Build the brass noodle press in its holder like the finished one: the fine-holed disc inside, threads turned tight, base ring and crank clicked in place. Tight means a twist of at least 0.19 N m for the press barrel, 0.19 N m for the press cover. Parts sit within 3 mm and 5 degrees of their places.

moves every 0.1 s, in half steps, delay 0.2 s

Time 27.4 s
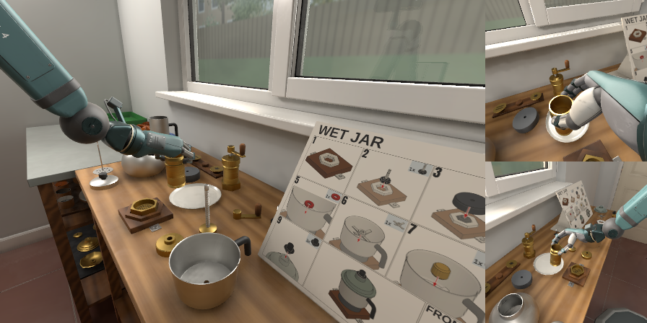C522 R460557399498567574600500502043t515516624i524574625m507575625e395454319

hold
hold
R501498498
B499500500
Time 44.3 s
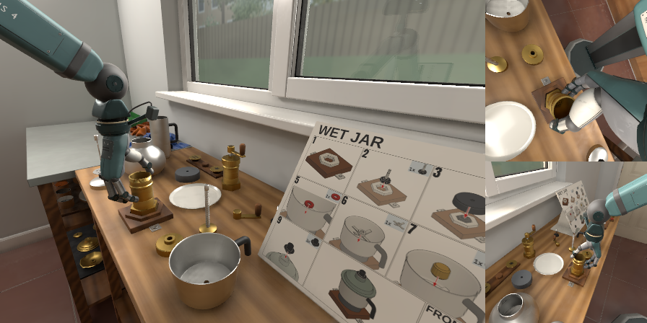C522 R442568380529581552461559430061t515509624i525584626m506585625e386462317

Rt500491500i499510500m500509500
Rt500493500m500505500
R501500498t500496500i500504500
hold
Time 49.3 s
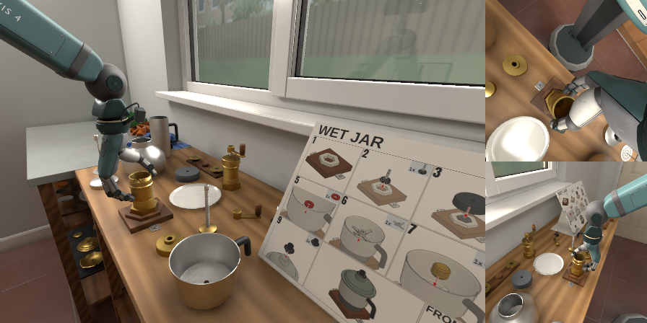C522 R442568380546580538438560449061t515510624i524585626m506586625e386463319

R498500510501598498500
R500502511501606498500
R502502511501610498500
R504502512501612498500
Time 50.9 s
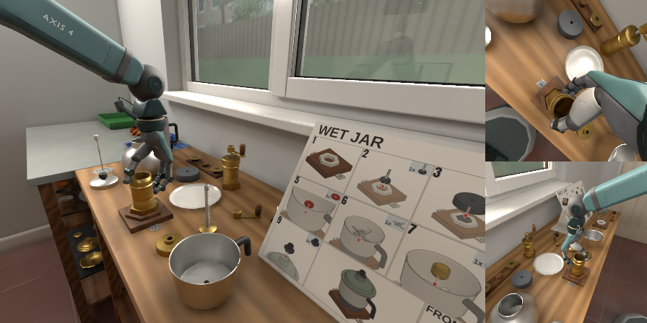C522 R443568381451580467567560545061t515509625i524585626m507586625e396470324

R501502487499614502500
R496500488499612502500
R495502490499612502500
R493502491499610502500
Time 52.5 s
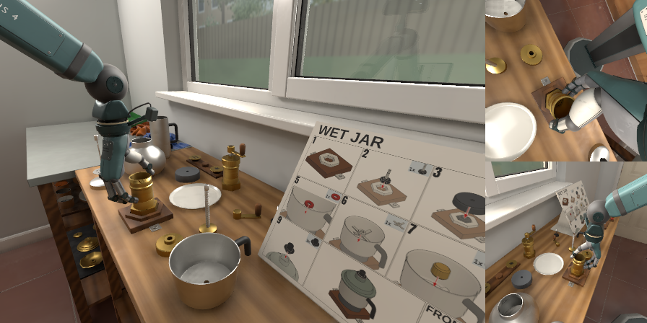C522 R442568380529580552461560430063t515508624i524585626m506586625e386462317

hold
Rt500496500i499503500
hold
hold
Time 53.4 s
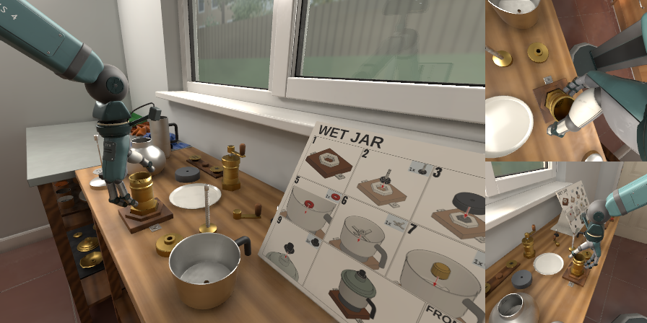C522 R442568380514580558481560422078t515500624i524593626m506593625e387462316

R510500502500396500500
R509500505500394500500
R508500507500392500500
R505500508501392498500
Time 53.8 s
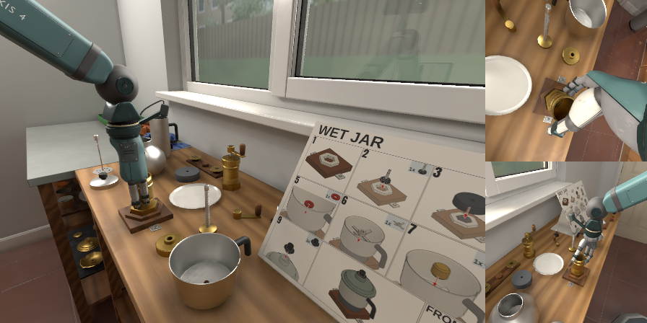C522 R442568380465580549546560435078t515500624i524593626m506593625e391464317

R505500508503392499500
R505500510500388500500
R502500511500386500500
R498500512500384500500
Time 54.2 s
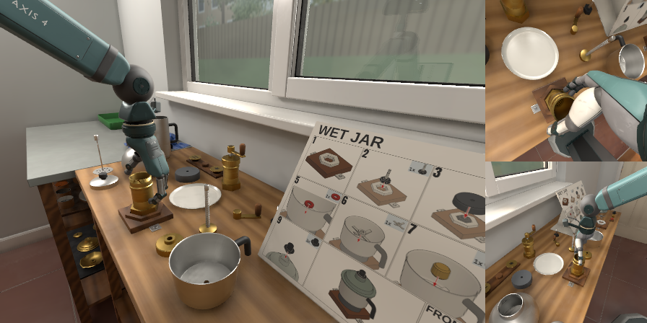C522 R443568381442580514578560481078t515500624i524593626m506593625e395468321

R494500510500382500500
R492500510500382500500
R491500507500382500500
R492498505500380500500
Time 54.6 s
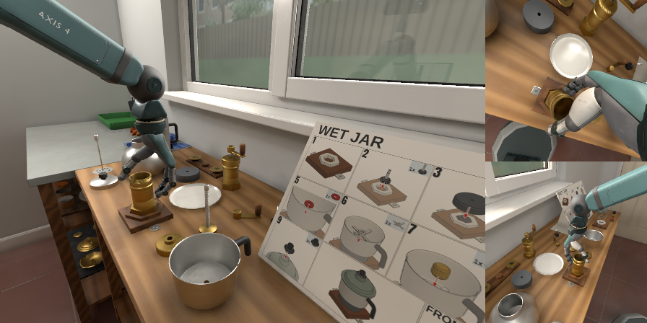C522 R442568381451580464564560547078t515500624i524593626m506593625e397471325

R490500503500380500500
R489500500500382500500
R488500498500382500500
R489500496500382500500
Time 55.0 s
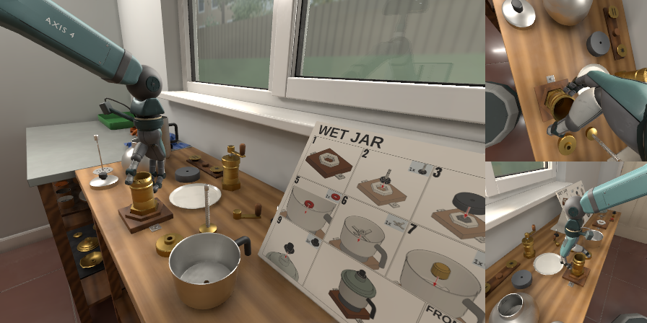C522 R442568381504580440495560580078t515500624i524593626m506593625e394472328

R490500494500384500500
R492500493500384500500
R495498492500386500500
R495500490499388502500
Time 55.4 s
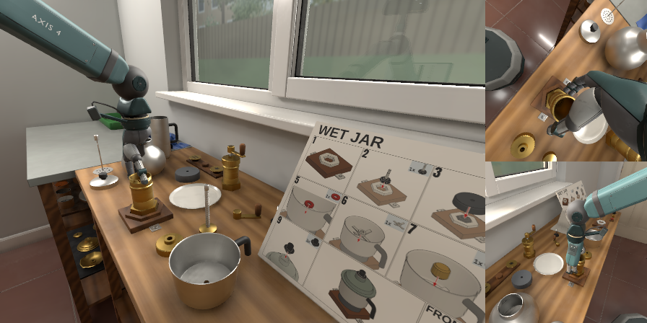C522 R442568381545580460441560554078t515500624i524593626m506593625e390468326

R498500489499390502500
R502500490500392500500
R502500490500396500500
R504498491500412500500
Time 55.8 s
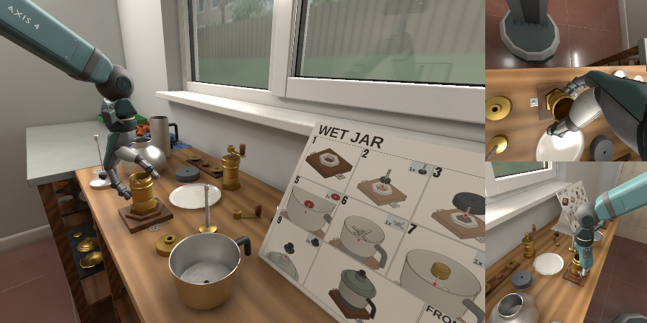C522 R442568381560580506421560492078t515500624i524593626m506593625e387464322

R505500493500434500500t500505500i500495500m500494500
R503500497500462500500t500511500i500489500m500488500
Rt500511500
Rt500504500i500499500m500499500
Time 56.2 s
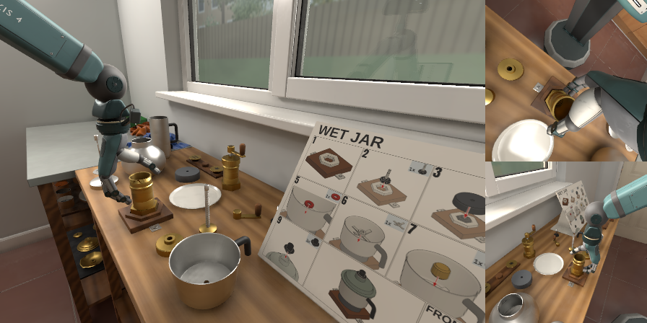C522 R442568380546580539439560449069t515504625i524588626m506588625e386463319

R500500500500500500500t500503500i500501500m500499500
Rt500504500
R500500500t501508500i500496500m500494500
Rt501509500i500495500m500493499
Rt500510500i500495500
Rm500493499
hold
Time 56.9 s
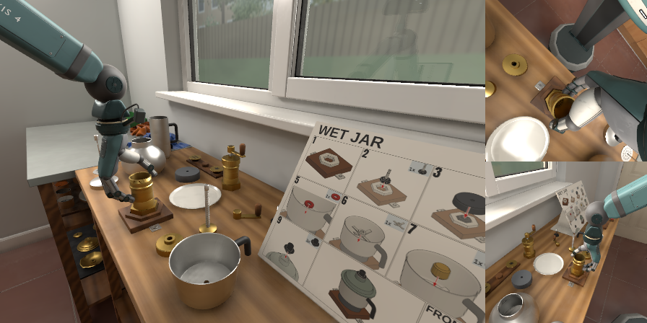C522 R442568380546580539439560448061t515509625i524585626m506586625e386463319

R499500502500504500500
R499500504500526500500
R498500506501552498500
R497500507501580498500
R498500510501598498500
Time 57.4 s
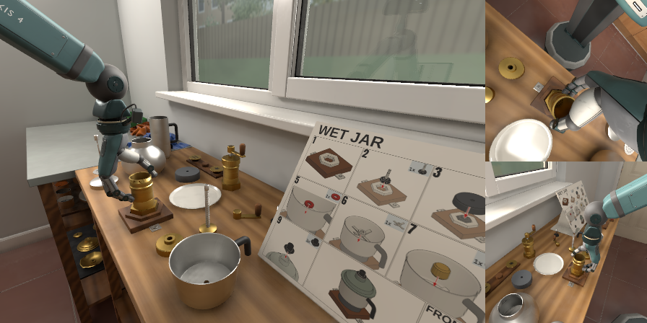C522 R442568380552580529430560460061t515509625i524585626m507586625e386463320

R500502511501606498500
R502502511501610498500
R504502512501612498500
R506500511501614498500
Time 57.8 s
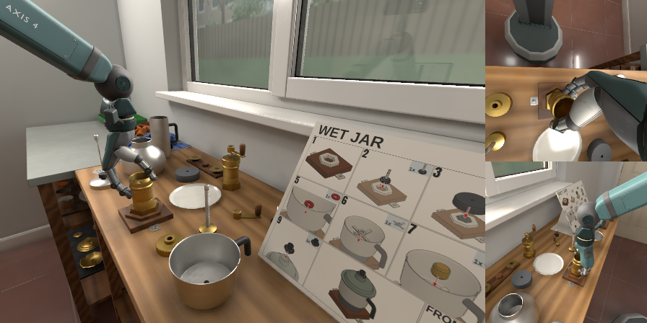C522 R441568381556580478425560528061t515509625i524585626m507586625e388467324

R510500508501614498500
R510500506501616498500t502510499i499496500m500492499
R513500505500618500500
R514502501500620500500
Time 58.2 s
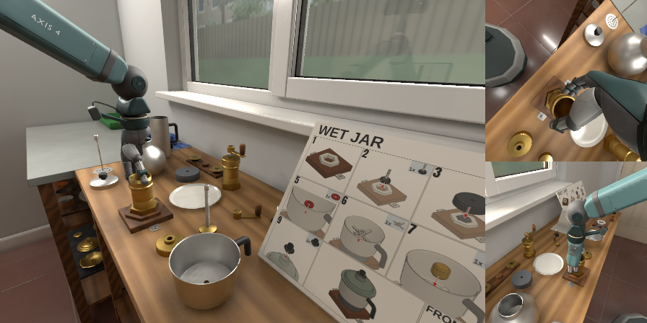C522 R442568381527580446464560571061t515509625i524585626m507586625e392470328

R511500498501620498500
R510500495500620500500
R511500494500620500500
R510500491500618500500
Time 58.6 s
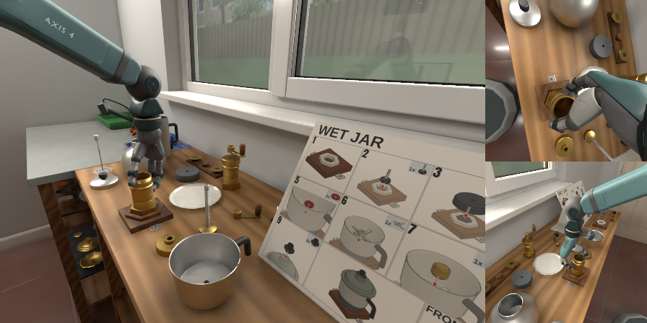C522 R442568381475580446534560573061t516510624i524585626m507586625e396472327

R506500490500618500500t499509500
R504500489499618502500
R502500488499616502500
R501500487499614502500
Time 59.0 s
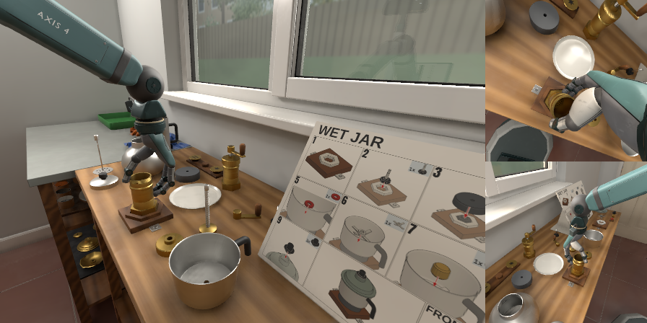C522 R443568381441580492579560512061t515509625i524585626m507586625e396469323

R496500488499612502500
R495500490499612502500
R493500491499610502500
R492500493499608502500t506510500
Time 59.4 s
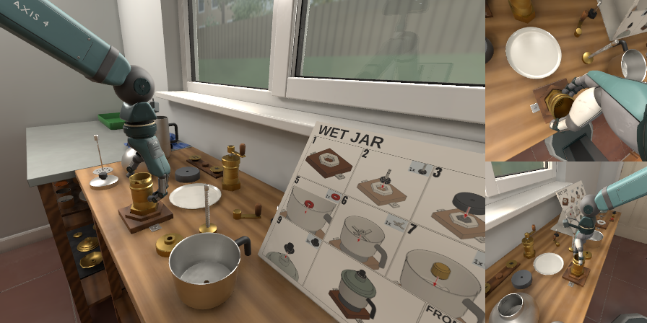C522 R443568380450580534567560456060t511509624i524584626m507585625e393465318

R491502496499606502500t510510500
R490502498499606502500
R491502501499606502500
R492504503499602502500m499496500
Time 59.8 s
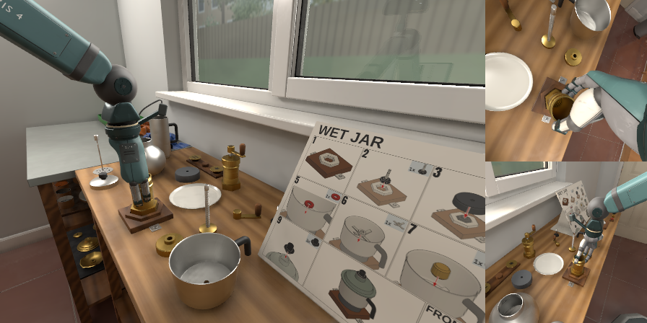C522 R442568380489580560516561422060t513509624i524584626m507584625e388462316

R492504505499586502500
R495504507499568502500t504508500i499497500m499498500
R499504504499540502500t501502500i500499500m501500500
R501504503t500497500i500501500m501502500
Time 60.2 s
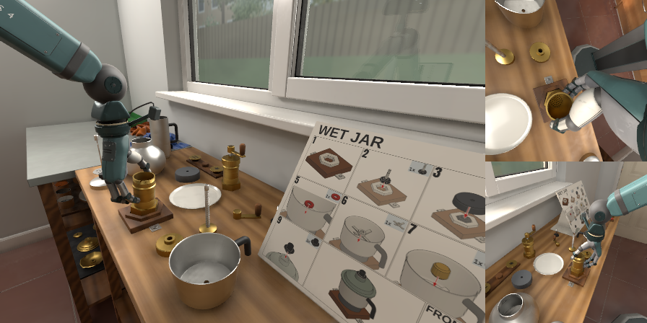C522 R442568380526580554466560428058t514510624i524584626m506582625e386462317

Rt500495500i500503500m501504500
Rt501493500i500505500m501506500
Rt502491500i500509500m500510500
Ri500506500m500509500
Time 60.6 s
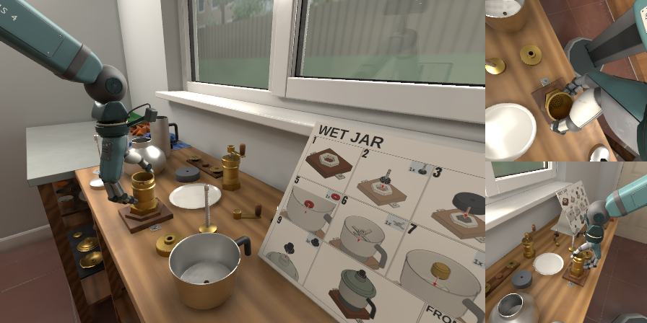C522 R442569380529580552461560430068t514504624i524588626m507587625e386462317

Rt501497500m499505500
R500498500500496500500
R503492499500476500500t500501500
R505484498500452500500
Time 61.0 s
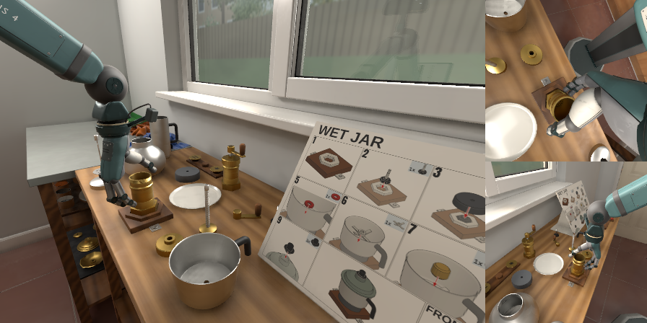C522 R442568380528580553462560430079t515499624i524593626m506594625e386462317

R507474498500428500500
R509468499500412500500
R511468500500404500500
R509468504500402500500
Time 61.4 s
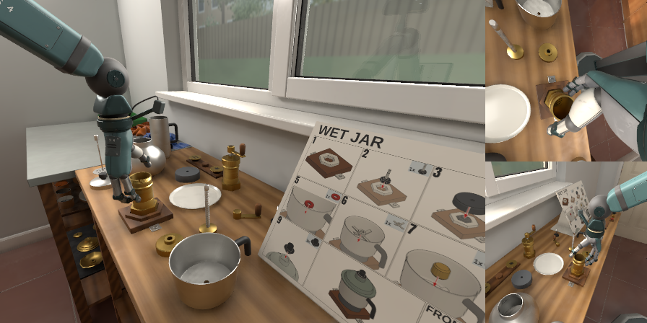C522 R442562380495580560507560420078t515500624i524593626m506594625e386461315

R509468504500400500500
R509468505500402500500
R506472507500416500500
R504480506501434498500
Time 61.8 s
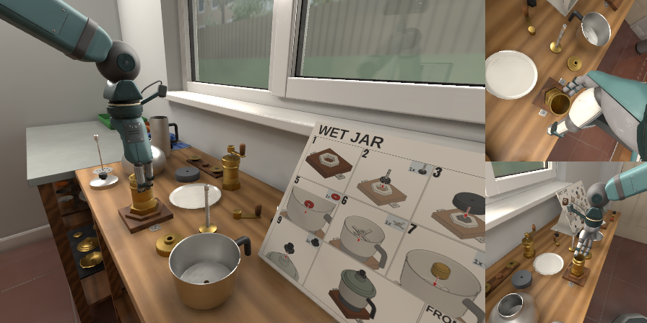C522 R443556380460580544553560440078t515500624i524593626m506594625e388462314

R501488503501464498500
R500496500500488500500
hold
hold
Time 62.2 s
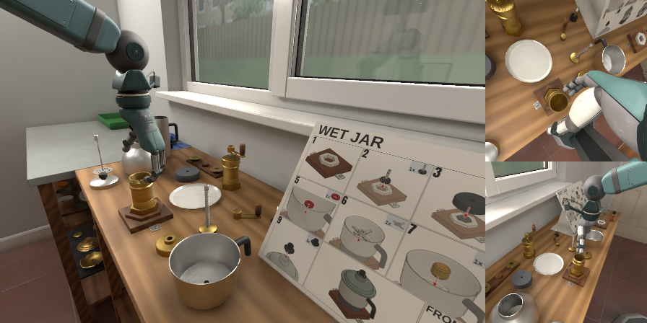C522 R443553381448580530569560460078t515500624i524593626m506594625e389462315

R517488494507492494500t500506500i499496499m500494500
R535476486511484487500t500512500i499490499m500488500
R555476479517474479500t500512500i500489500m500488500
R572484474518466470500t500511500i500487500m500488500
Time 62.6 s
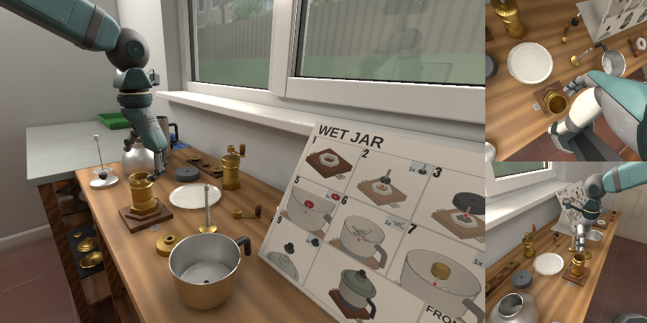C522 R448550379451582530576557469064t515507624i524586625m506586625e389461313

R580490471516462463500t500511500i500488500m500488500
R581494467513462460500t500510500i500488500m500488500
R581496467508462458500t500509500i500490500m500493500
R579500468504464457500t500508500i500496500m500495500
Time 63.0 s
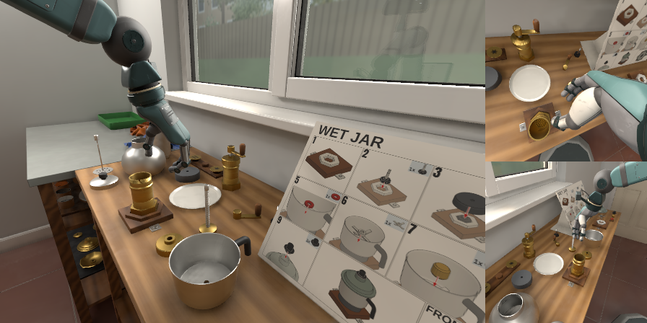C522 R465549372466590527593536499037t515520624i524572625m506571625e389460307

R574504471502466456500t500503500i500497500m500497500
R566510474499470459500t500503500
R550518481497478469500t500502500i500497500
R533522487497488480500t501500500i500501500
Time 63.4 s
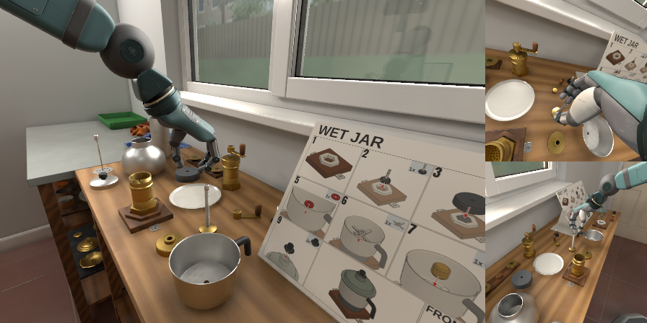C522 R481550367489597521597507522027t515525624i524568625m506568625e391460305

R516516491498494489500t500501500i500500501
R504506495500498496500i500501500
R501500498i500499500
hold
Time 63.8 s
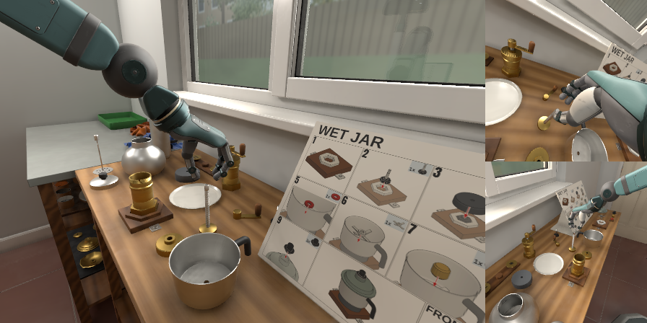C522 R484553365495598520597500526027t515526625i524568626m506567625e393461305

R500502500
R500518500
R499536502
R502540501
R500536500
